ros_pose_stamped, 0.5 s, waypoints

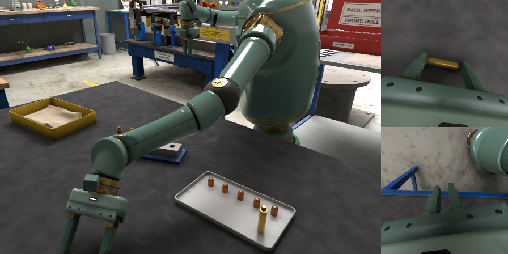R 420 -239 194, 1 0 -100, -94 35 -1, 16. L 468 828 16, 10 72 -69, 99 -14 0, 71. Base. Camera 204 1190 486, 13 -89 -44, -99 -14 0
right_pose: {position: {x: 0.4197, y: -0.2386, z: 0.1941}, orientation: {x: -0.569, y: 0.822, z: -0.002, w: 0.004}}
right_gripper: {position: 0.0162}
left_pose: {position: {x: 0.4680, y: 0.8284, z: 0.0162}, orientation: {x: -0.694, y: -0.601, z: -0.298, w: 0.261}}
left_gripper: {position: 0.0709}
base: {forward: 0.0000, left: 0.0000, turn_left: 0.000}

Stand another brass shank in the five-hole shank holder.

right_pose: {position: {x: 0.4199, y: -0.2384, z: 0.1938}, orientation: {x: -0.569, y: 0.822, z: -0.002, w: 0.004}}
left_pose: {position: {x: 0.4677, y: 0.8265, z: 0.0311}, orientation: {x: -0.698, y: -0.598, z: -0.295, w: 0.259}}
left_gripper: {position: 0.0611}
base: {forward: -0.0001, left: 0.0001, turn_left: 0.000}
